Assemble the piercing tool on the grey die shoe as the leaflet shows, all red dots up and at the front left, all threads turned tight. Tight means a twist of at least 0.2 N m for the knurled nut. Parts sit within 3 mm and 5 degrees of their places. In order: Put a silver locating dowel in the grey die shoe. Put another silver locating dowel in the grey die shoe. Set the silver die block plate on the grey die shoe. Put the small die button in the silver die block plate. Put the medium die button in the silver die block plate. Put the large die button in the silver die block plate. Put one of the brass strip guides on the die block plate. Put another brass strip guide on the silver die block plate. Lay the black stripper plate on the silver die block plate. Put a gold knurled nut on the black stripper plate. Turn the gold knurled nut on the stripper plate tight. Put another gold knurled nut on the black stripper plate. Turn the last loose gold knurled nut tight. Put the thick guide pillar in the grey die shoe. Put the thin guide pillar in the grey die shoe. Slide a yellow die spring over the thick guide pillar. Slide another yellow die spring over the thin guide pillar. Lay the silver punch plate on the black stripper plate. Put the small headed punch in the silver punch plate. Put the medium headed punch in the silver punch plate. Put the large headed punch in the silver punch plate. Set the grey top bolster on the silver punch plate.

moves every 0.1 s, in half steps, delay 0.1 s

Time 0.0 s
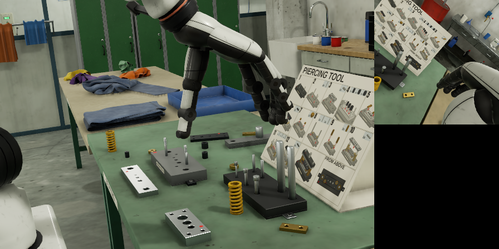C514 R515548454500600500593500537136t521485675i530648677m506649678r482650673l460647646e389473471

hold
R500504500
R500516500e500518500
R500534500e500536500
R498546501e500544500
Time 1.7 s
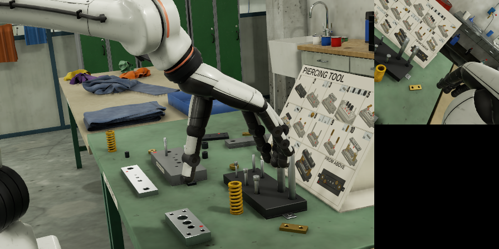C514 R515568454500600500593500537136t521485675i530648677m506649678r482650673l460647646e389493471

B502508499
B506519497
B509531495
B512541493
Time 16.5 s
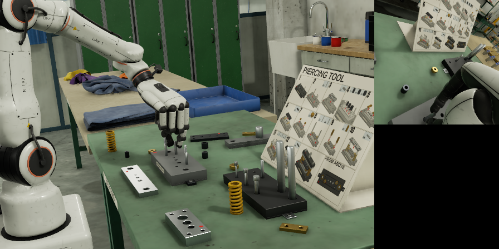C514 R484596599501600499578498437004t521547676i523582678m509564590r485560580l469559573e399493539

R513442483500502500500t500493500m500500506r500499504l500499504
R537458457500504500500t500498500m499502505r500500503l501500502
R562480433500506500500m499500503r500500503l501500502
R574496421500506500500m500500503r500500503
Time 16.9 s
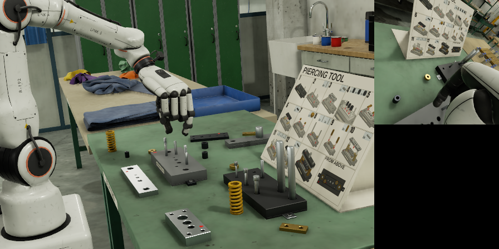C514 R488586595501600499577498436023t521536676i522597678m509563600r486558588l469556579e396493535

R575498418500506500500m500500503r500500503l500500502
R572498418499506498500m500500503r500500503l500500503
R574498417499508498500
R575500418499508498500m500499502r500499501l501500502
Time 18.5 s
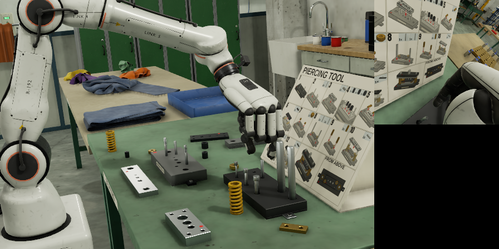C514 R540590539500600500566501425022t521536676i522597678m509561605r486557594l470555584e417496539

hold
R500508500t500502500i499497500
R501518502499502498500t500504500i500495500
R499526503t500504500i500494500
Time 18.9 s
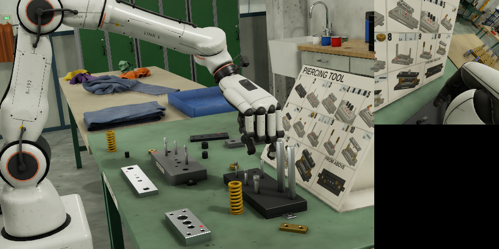C514 R540590539500600500566500425022t521536676i522597678m509561605r486557594l470555584e417496539

R498526501t500504500i500494500
R497522499t500503500i500494500
R499516498t500503500i500494500
R500508500t500504500i501494500
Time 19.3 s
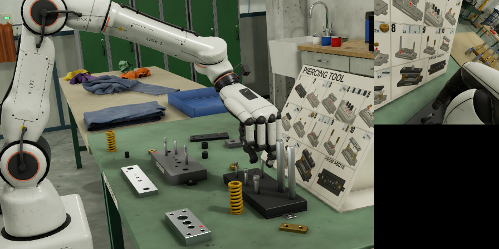C514 R540596539501600499565499424013t521541676i522590678m509561605r486557594l470555584e419496539

Rt500504500i501494500
Rt500504500i501494500
R497498499t500504500i501494500
Rt499504500i500494500
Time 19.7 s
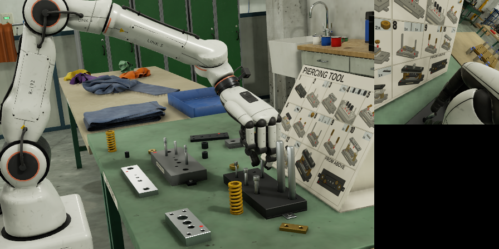C514 R540597539501600499566499424005t522545676i523582679m509561605r486557594l470555584e420497539

Rt499504500i500494500
Rt500504500i500495499
Rt500505500i500497499
Rt501503499i501495498
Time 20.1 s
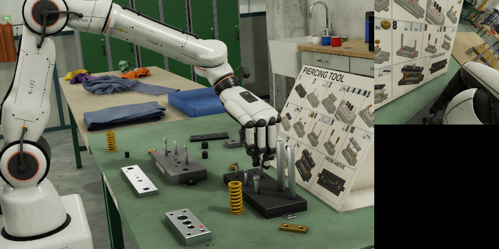C514 R540597540501600499566499424000t521549677i523576679m509561605r486557594l470555584e419497539

Rt501506498i502491498m500500497r500501497l500501498
Rt501509497i502487496m500499495r500500496l501500496
Rr500500496l501501496
Rt501511497i502488496m500500495r500500496l501501496
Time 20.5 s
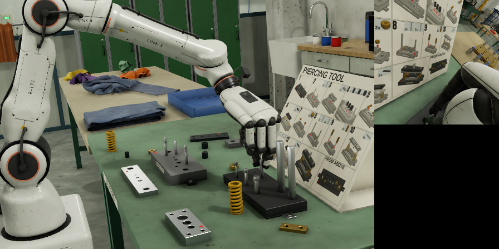C514 R540597539501600499565499424000t521550677i524575679m509561603r486557591l470556582e419497539

R497496499m500500495r500500496l501501496
R497486499r500501496
R500474500m500500496r500501496l500501497
R500464500m500500496r500501496l500501497
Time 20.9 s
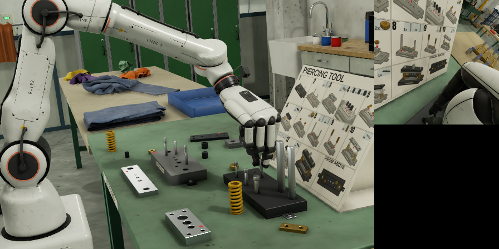C514 R540596539501600499565499424000t521550677i524574679m509561597r486557586l470557577e419496539

R494456501
R480446510i501489496m500501496r500501497l500501497
R463440520
R441444533m500502498r499502498l500501498
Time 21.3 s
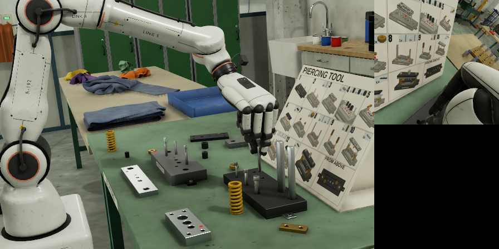C514 R539587541501600500565499424000t521550677i524574679m509561592r486558582l470558574e415495539

R424454541m500502498
R415462546
R414470547r500502499
R412482548
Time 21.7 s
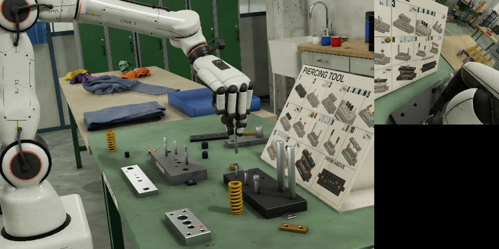C514 R524576549502600499565498424000t521550677i523574679m509564589r486560580l469559572e401493536

R410494549
R412510548
R415524548
R415534548
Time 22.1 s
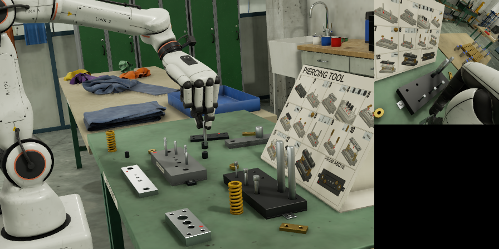C514 R504574560503600499565498424000t521550677i523574679m509564589r486561580l469559572e389493530

R422538544
R438542532
R458542523
R478536511
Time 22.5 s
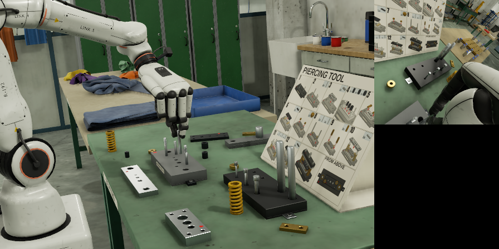C514 R488582570503600499565497424000t521550677i523574679m509564589r486561580l469559572e386494525

R492526502
R499514498
hold
hold
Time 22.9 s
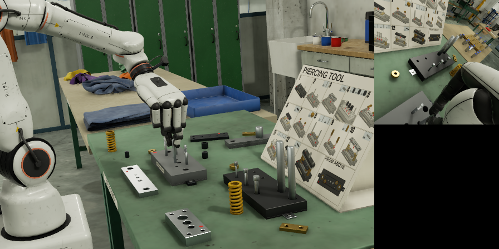C514 R485588572501600499565499424000t521550677i523574679m509564589r486561580l469559572e386494526

hold
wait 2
R502500499
hold
hold
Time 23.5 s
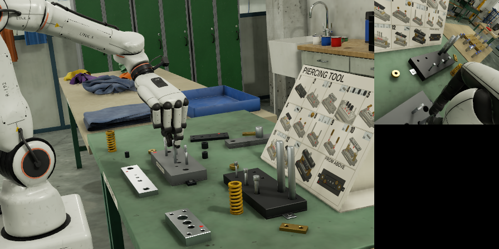C514 R485588572501600500565499424000t521550677i523574679m509564589r486561580l469559572e387494526

hold
R501502497
R502506496501500497500
R501508495
R502506496
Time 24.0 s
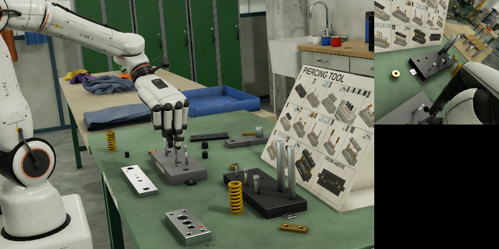C514 R486590571502600500565499424000t521550677i523574679m509564589r486561580l469559572e387494526

R501506497
R499508498500502500500
R499510498
R500510500
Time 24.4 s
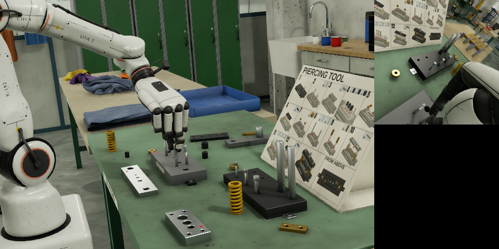C514 R486591571502600500565498424000t521550677i523574679m509564589r486561580l469559572e387494526

R500510500
R499510498
R499510498
R500510500
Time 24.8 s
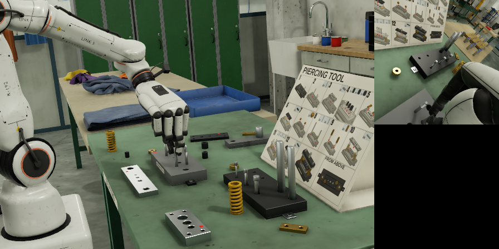C514 R486594571502600500565498424000t521550677i523574679m509564589r486561580l469559572e388493527

R502510499
R501510497t502512497i502490497
R499510498
R499510498
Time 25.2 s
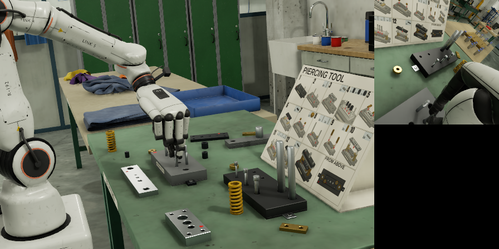C514 R486596571502600500565498424000t521551677i524575679m509564589r486561580l469559572e389493528

R499508498
hold
R501500497
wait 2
R500500500
hold
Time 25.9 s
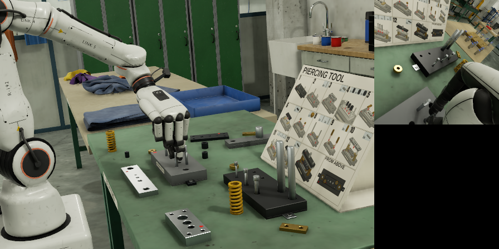C514 R486597571502600500565498424000t521551677i524575679m509564589r486561580l469559572e389493528

hold
R501500497t501506498i501494498
R501498497t500499500i500499500
Ri500501500
R499496498t500499500i500502500
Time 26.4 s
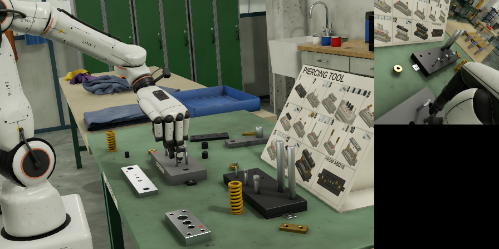C514 R486597571502600500565498424000t521550677i524575679m509564589r486561580l469559572e389493528

Rt500499500i500502500
R500494500t500498500i499503500
R500486500t500492500i498513501m500498506r500497504l501498505
R499478498t500488500i497520501m500499506r500496505l500498504
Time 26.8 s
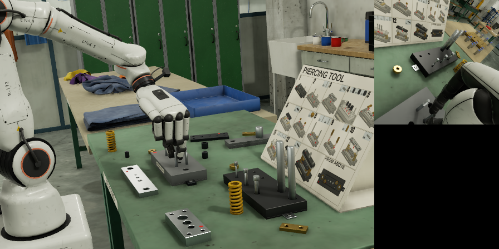C514 R486596571502600500565498424001t521548677i524578679m509564589r486561580l469559572e388493528

R501468497t500485500i498520500m500499511r500497509l501498508
R502460499t500491500i499509499m500500506r500500506l500499505
R500466500t500497500m500501505r500500504
R499480498t500502500i500499499m500500503r500500503l500500502
